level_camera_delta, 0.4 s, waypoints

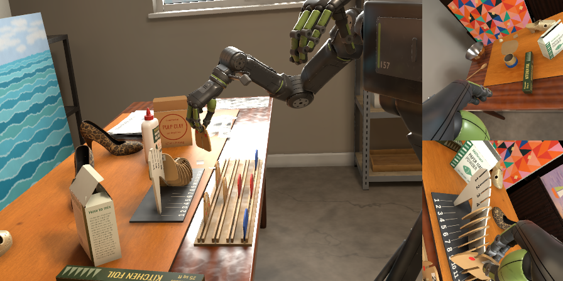R -63 420 1430, -14 98 16, -87 -4 -49, 0, tips 15 39 124, 24 53 126, 6 55 125, -10 40 59, -21 39 53. L 193 141 902, 0 100 0, 92 0 38, 96, tips 15 12 123, 21 -106 124, 4 -106 125, -13 -107 122, -28 -104 102. Base. Camera 625, -3 31 95, 100 8 0

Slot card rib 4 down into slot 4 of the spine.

R442464439497448501501t502511496i499495497m500496498r499502498l500501499 L500500500 B500500500
